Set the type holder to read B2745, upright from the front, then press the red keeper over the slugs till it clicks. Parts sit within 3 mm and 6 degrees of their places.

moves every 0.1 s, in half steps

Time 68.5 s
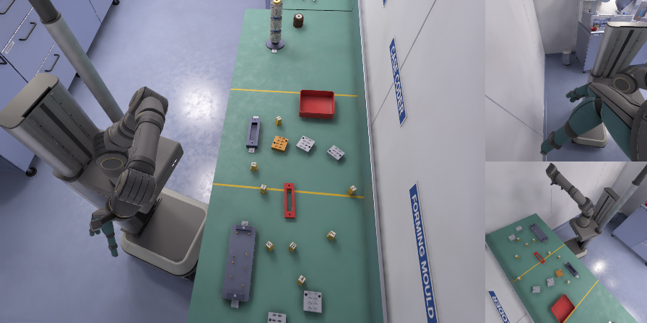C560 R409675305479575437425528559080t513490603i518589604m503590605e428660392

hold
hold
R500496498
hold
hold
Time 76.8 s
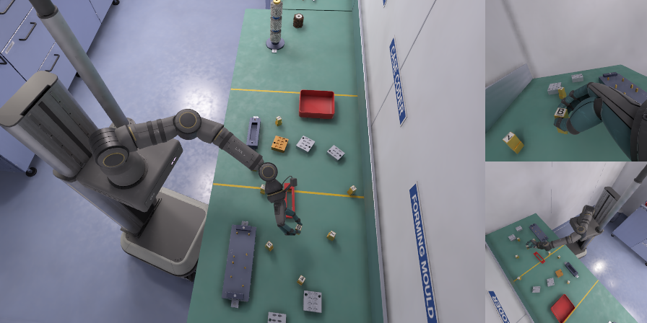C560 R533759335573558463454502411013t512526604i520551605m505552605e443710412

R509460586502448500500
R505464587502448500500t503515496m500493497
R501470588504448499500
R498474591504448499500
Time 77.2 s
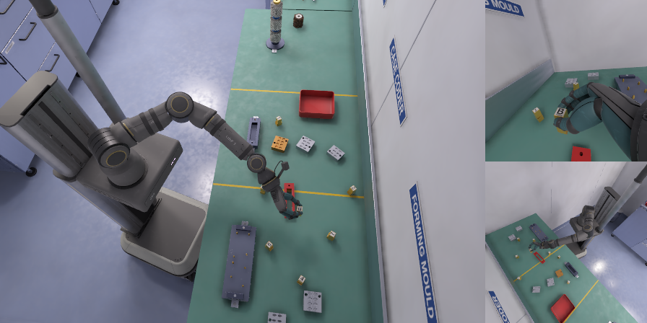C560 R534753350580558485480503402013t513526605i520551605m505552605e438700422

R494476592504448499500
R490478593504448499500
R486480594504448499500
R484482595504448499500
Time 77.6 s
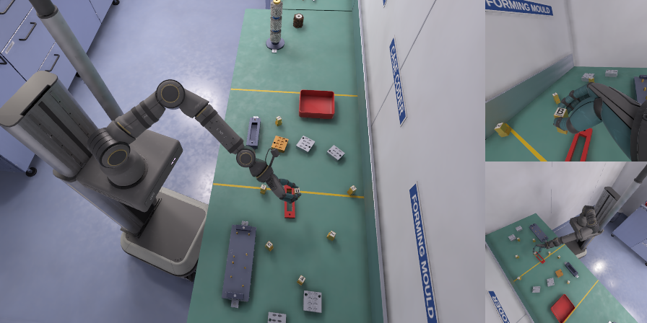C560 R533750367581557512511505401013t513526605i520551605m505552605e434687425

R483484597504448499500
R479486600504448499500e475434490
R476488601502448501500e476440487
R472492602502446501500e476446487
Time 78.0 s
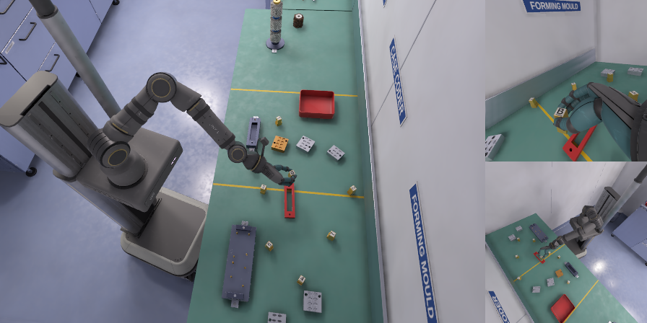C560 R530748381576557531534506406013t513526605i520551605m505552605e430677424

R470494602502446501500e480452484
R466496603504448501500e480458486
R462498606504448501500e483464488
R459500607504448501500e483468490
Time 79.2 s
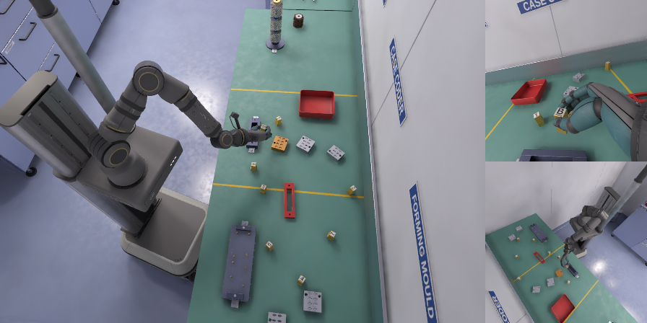C560 R506752437523556580593511466013t513526605i520551605m505552605e422666424

R435536605502454501500e498520523
R442540591502462501500e499524523
R454540565502472501500e503528522
R467538543500482502500
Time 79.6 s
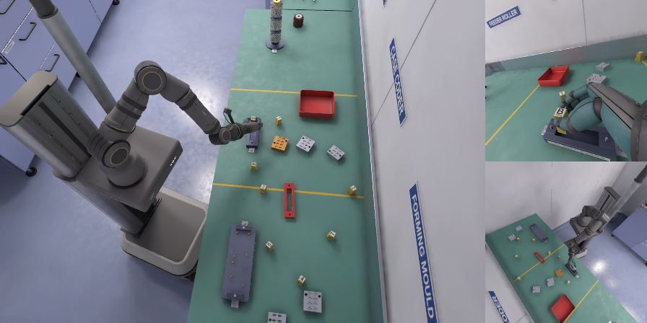C560 R497759451506555583598512485013t513526605i520551605m505552605e422669427

R481528523
R490516511500494500500
R497506503
hold
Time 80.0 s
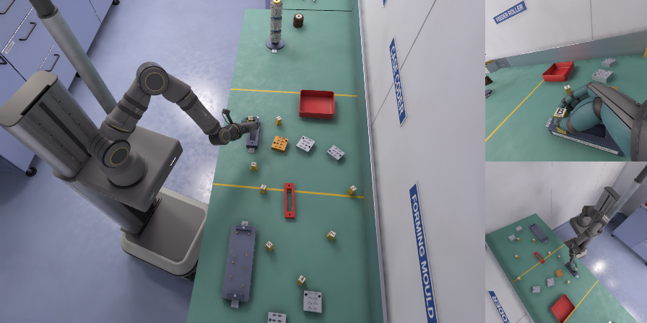C560 R495762453503555583599512489013t513526605i520551605m505552605e423672429

hold
hold
R504500499
R508502500499502502500
R513504501t503515495
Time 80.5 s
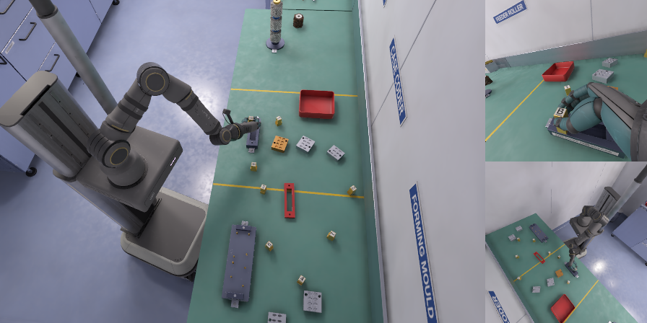C560 R496762453503556583599513488013t513526605i520551605m505552605e423672429

R513504503499502504500
R513506503
R513506503499500502500
R513508501499500502500
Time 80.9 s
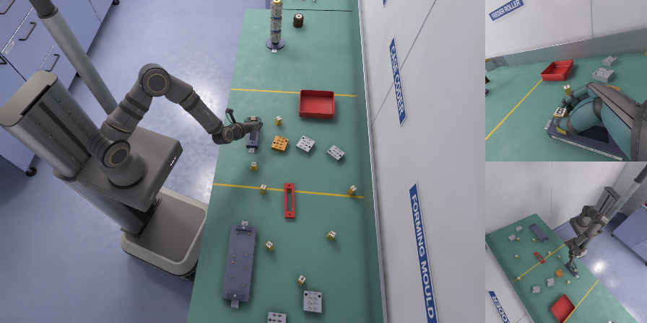C560 R497763454502556583598514488013t513526605i520552605m505552605e424673429

R512508499
R510510498
R509510496
R510510498
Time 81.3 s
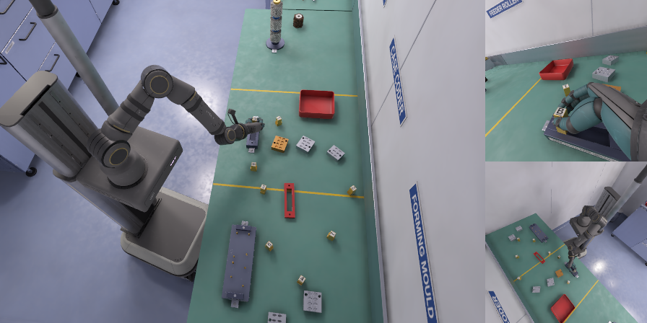C560 R499765454502557582598515488013t514526605i520552605m505552605e425675428

R508510498500500498500
R502512500500500492500
R496512499501500485500
R492514500502500483500
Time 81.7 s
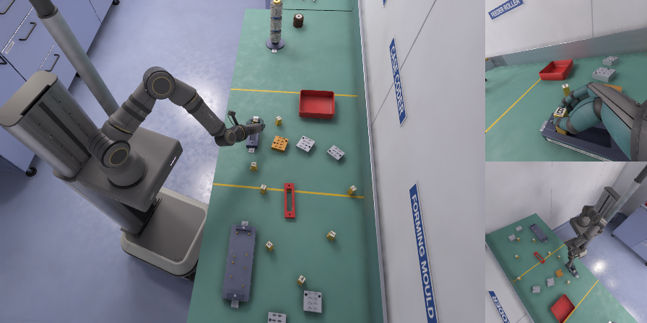C560 R500767454504556582599511488013t514526605i520552605m505552605e426677429

R492512500502500483500
R494512500502502485500
R496512501501502489500
R497510503
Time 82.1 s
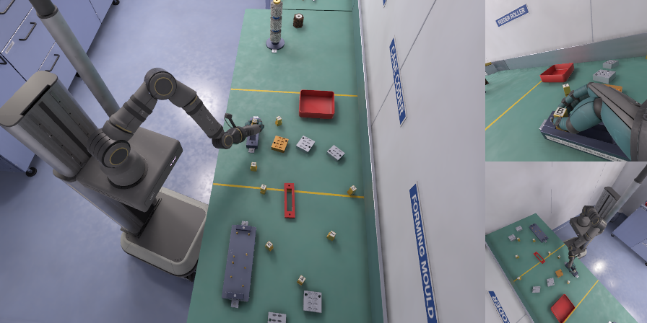C560 R499769454509555583599503487013t514526605i520552605m505552605e426680431

R499506502
hold
hold
hold
Rt501509497i499495498m500496498
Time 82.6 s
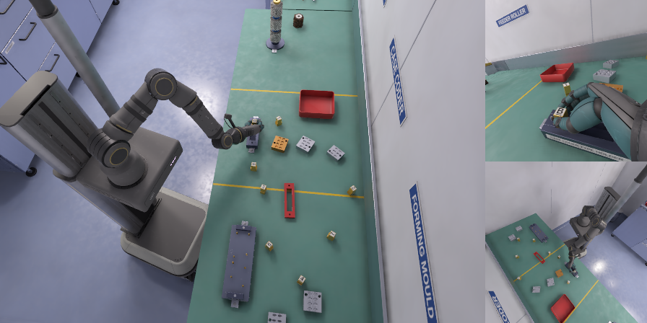C560 R499770455509555583599503487013t514526605i520552605m505552605e426681431

Rt500502500i500499500m500499500
Rt500499500i500501500m500501500
Rt500499500i500502500m500502500
Rt501499500i500502500m500502500
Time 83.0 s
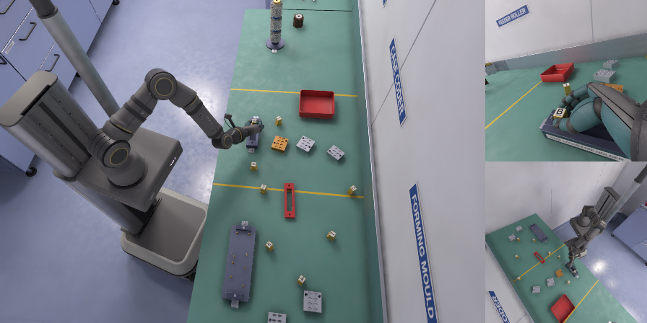C560 R499770455509555583599503487016t513524605i520553605m505553605e426681431

Rt501498500i500503500m500503500
Rt500495500i500505500m500505500
Rt499496500
Rt499498500
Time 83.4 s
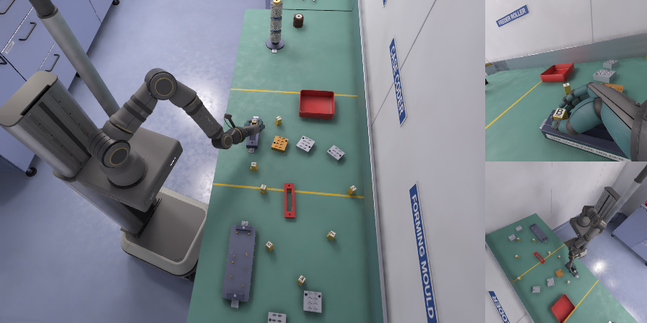C560 R499769455509555583599503487024t514521605i520557605m505557605e426681431

hold
R500494498t500498500i500503500m500503500
R500480498t500496500i500505500m500505500e490488502
R500462494498500500500e485472499
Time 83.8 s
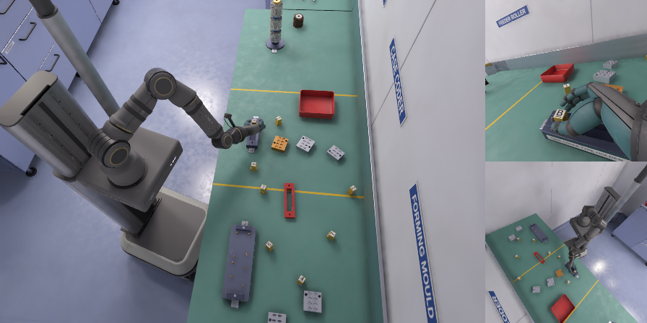C560 R499768455509555583599503487032t513517605i520562605m505562605e426681431

R504444484494504501500e476454496
R507436471490508500500
R510442456486512501500
R509456454486512503500
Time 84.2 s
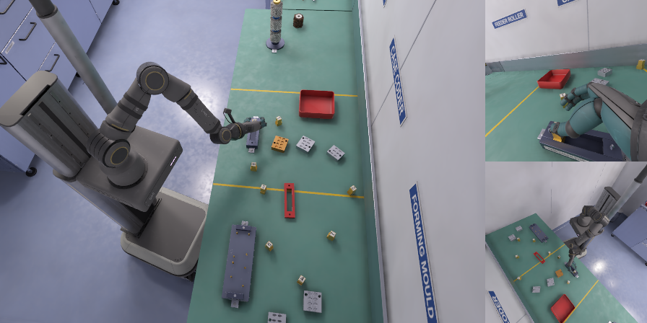C560 R500760451512559579599502483035t513516605i520563605m505563605e422673430

R506472466490508502500
R503486481
hold
hold
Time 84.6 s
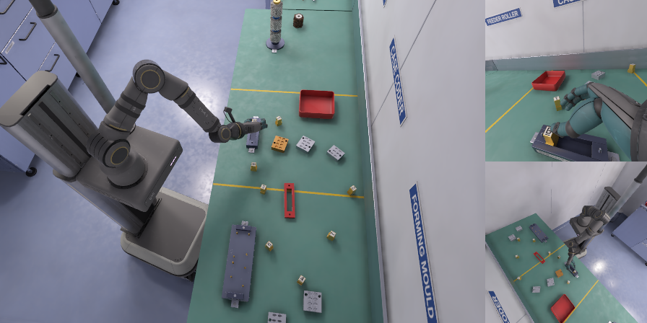C560 R501757448514562577598503480035t513516605i520563605m505563605e421669429

hold
hold
B506501505
B517504515
B532509528
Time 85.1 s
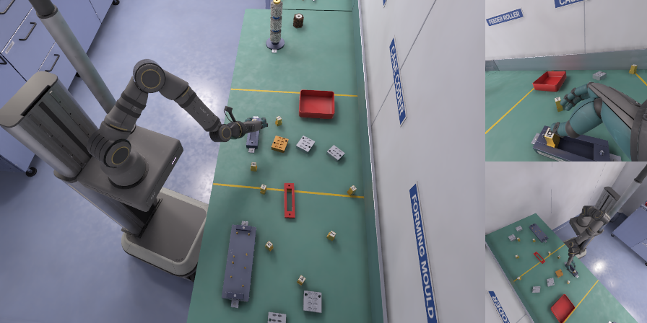C560 R502757449513562577598502482035t513516605i520563605m505563605e423669429

B545513539
B554516547
B559517552
B561518553
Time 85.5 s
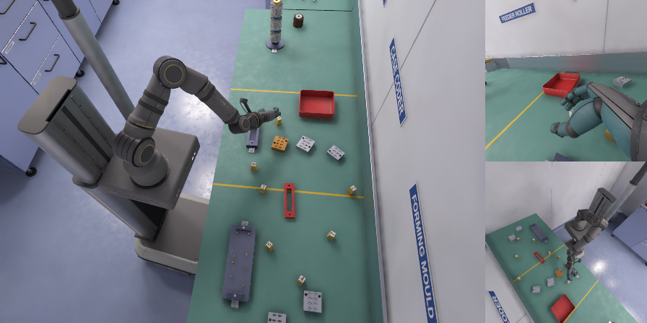C560 R514757461504562578600503492035t513516605i520563605m505563605e439669433

B558517551
B551515545
B541511536
B528508524
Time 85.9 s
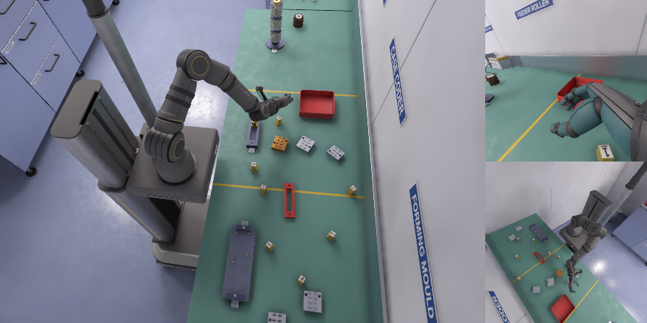C560 R528758479493562578600503507035t513516605i520563605m505563605e455669439

B513504511
hold
hold
hold
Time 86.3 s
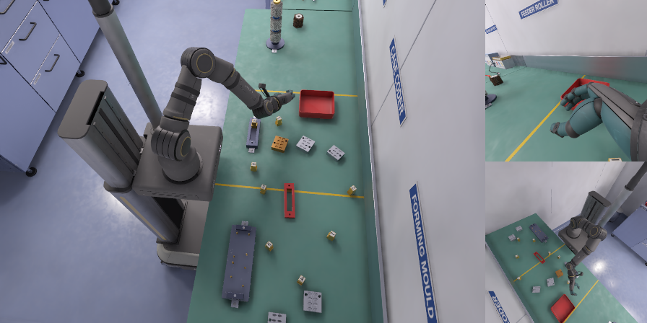C560 R529757482491562578600503509035t513516605i520563605m505563605e458669440

hold
R511488486494502500500
R521474469488506499500
R539464444476508499500
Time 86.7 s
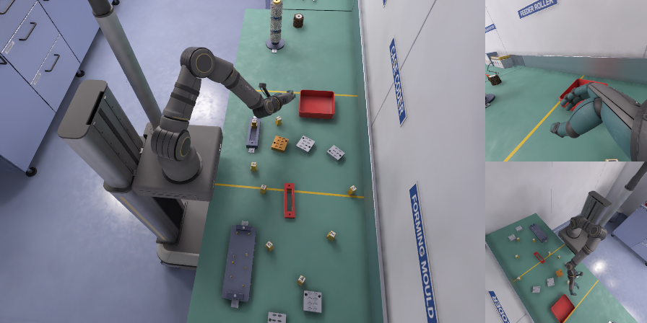C560 R530756480492564577600503508035t513516605i520563605m505563605e458668439

R554464422468510499500
R569466401458508498500e510464462
R577470385454506498500e518472463
R582474374452502498500e528482465
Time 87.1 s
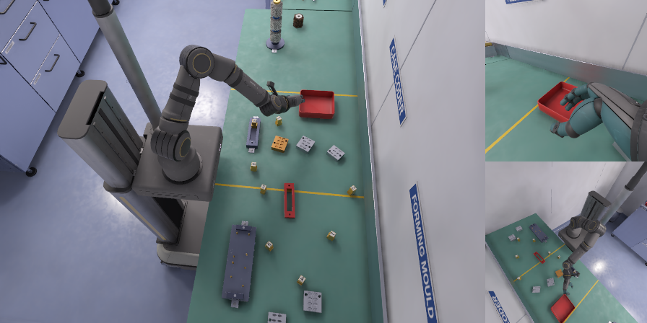C560 R539752467495577563600503504035t513516605i520563605m505563605e459662434

R582480368450498498500e534492467
R582486366450494498500e539504474
R580488366452492496500e543516482
R580492364452488496500
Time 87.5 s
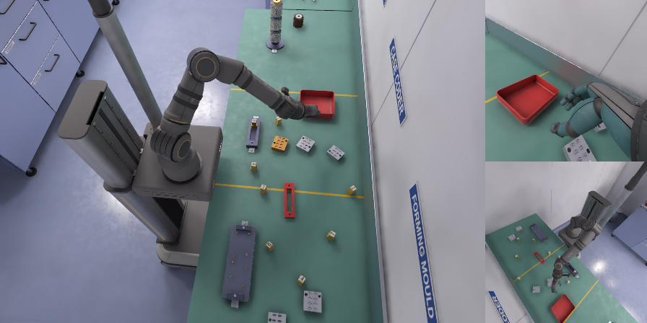C560 R550750449496590544600503504035t513516605i520563605m505563605e465662430

R576496363454484494500
R576500363454482494500
R574504363456478494500
R572508363456476492500
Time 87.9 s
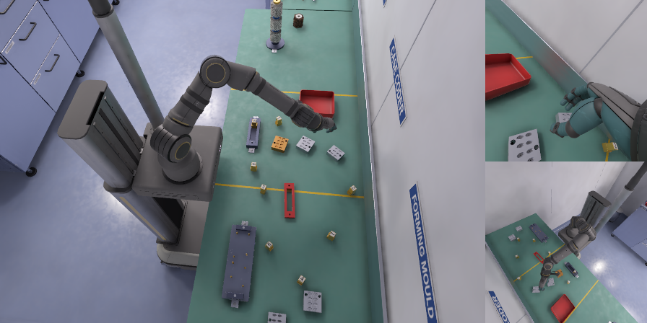C560 R564749425496598518599502513035t513516605i520563605m505563605e473667427

R572510361458474490500
R570512361459472488500
R568514361460470488500
R566518363463466486500
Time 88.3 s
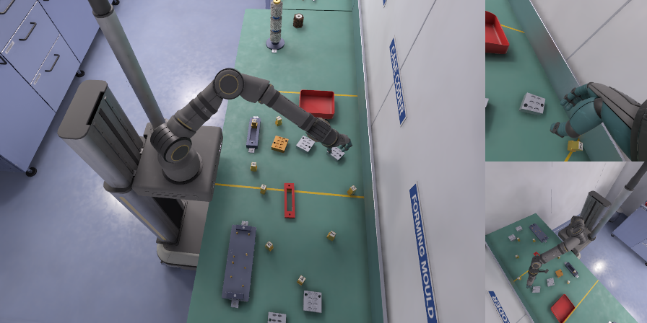C560 R575751403500600496596501527035t513516605i520563605m505563605e483674420

R562522363465466484500
R558526373469466485500
R549526388473468485500
R538526412479474487500
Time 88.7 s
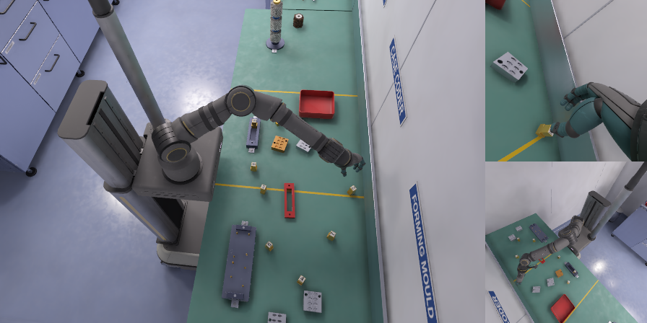C560 R585755383510597479590501544035t513516605i520563605m505563605e491682409

R527526435484480491500
R516518461
R507512480
R502504492498498498500
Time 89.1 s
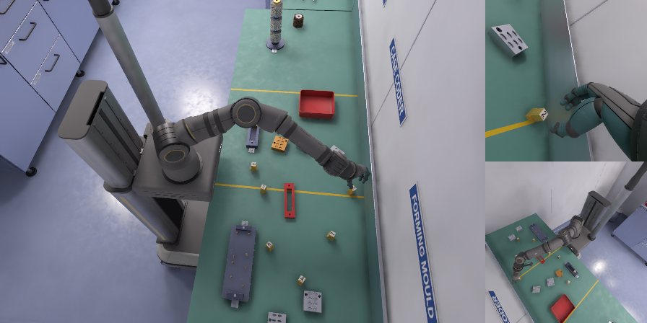C560 R588758375515595474586501552035t513516605i520563605m505563605e494686403

hold
hold
hold
R498524504
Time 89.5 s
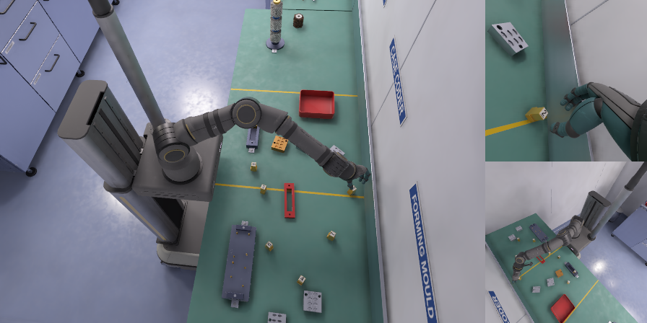C560 R589759374516595473585500552035t513516605i520563605m505563605e494686403

R498548508t500506500i500497500m500497500e506526506
R498564508t500508500i500495500m500495500
R498564504i500495500m500495500
R498552502t500506500i500495500m500495500
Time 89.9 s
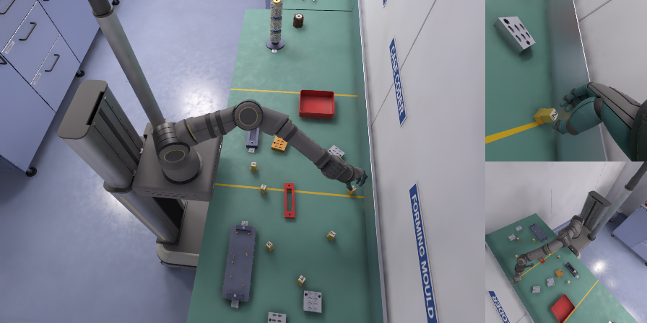C560 R588766375516595473585500552024t513522605i520559605m505559605e495690404

R498538500t500505500i500495500m500495500
R500522500t500506500i500495500m500495500
Ri500494500m500495500
R500504498t500500499i500494500m500494500
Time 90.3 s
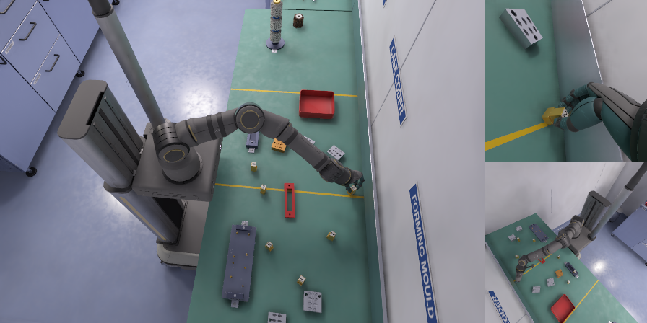C560 R588771376516595473585500552016t513526605i521554606m505554606e496693403

Rt500506498i499498499m500498499
Rt501513496i499497498m500497498
Rt502519494i498495498m500495497
Ri499493498
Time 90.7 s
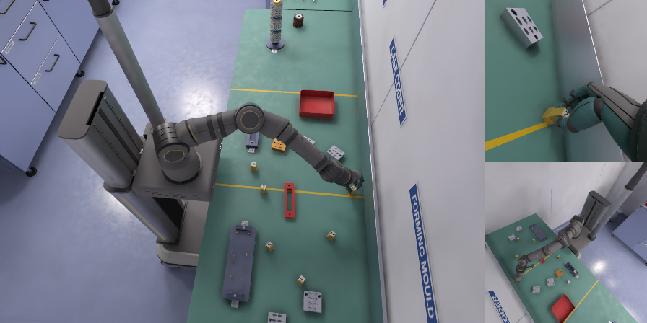C560 R588771375516595473585500552013t513527605i520553605m506553605e496693403

Rm499493497
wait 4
R500500500
hold
hold
R492484504
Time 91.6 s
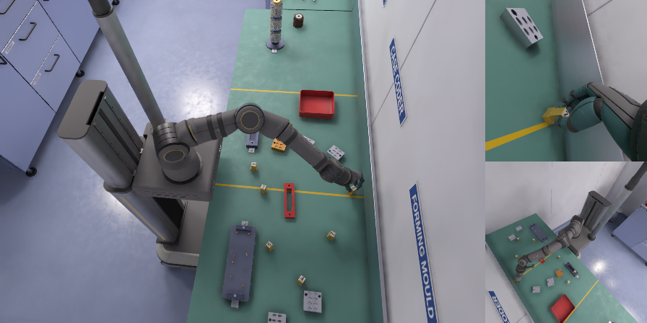C560 R588771376516595473585500552013t513528605i520553605m505553605e496693403

R481468511502504500500
R459460528500508500500
R432460547500514502500
R405466566500518504500
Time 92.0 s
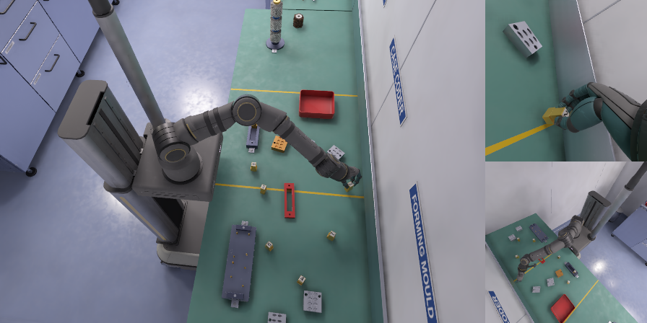C560 R584767379515595473587500549013t513528605i520554605m505553605e493686408

R386472579500522504500
R376478586500524506500e412412586
R370482590500526506500e404420578
R370484592500526508500e399426567
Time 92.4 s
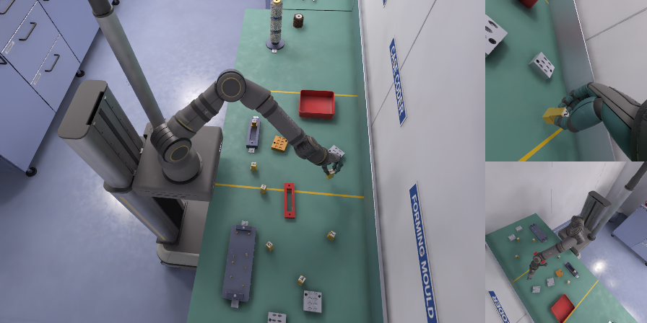C560 R569763390511595472592501540013t513528605i520554605m505553605e481672421

R370484592500526506500
R372484592500526506500
R372486592500526506500
R374488594500526508500
